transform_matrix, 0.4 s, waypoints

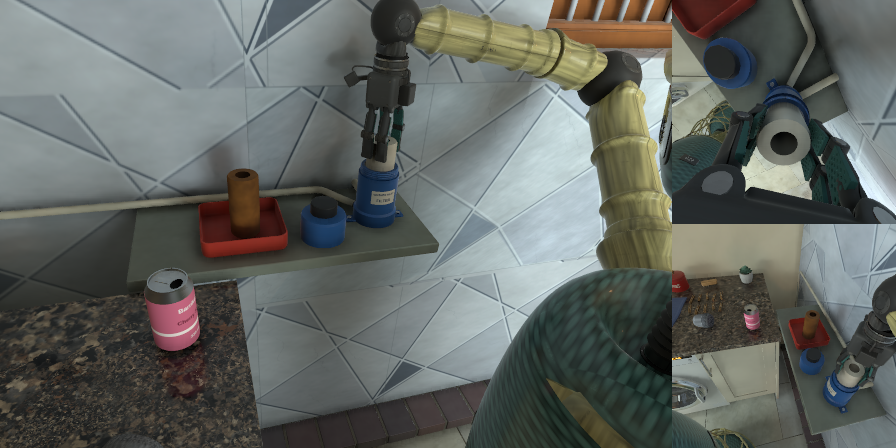R 601 -181 1095, -1 0 -100, 27 -96 0, 54. Base. Camera 72 490 1444, 58 -61 -54, -70 -71 6
matrix: 0.963 0.269 -0.007 0.601 0.269 -0.963 -0.003 -0.181 -0.008 0.001 -1.000 1.095; gripper: 0.054
base: 0.000 0.000 0.000

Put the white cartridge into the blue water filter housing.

matrix: 0.963 0.269 -0.007 0.600 0.269 -0.963 -0.002 -0.181 -0.007 0.000 -1.000 1.071; gripper: 0.044
